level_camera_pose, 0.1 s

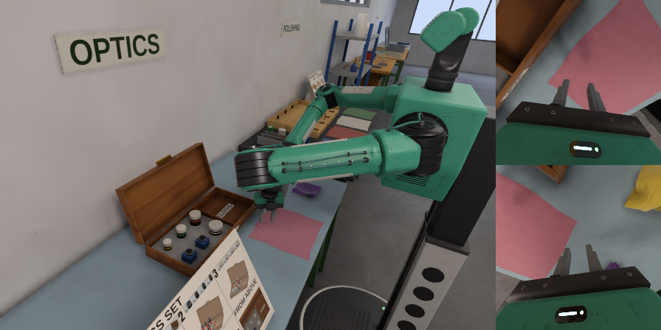R 204 754 1135, 0 100 0, -24 0 97, 30. L 122 768 948, 1 100 0, 99 -1 14, 36. Base. Camera 829, 3 48 88, 100 -6 0
R551689534500600500476500597030 L531692487501600500599499514036 B500500500

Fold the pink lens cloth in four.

R546692529499600500466500594030 L524693483501600500599499514031
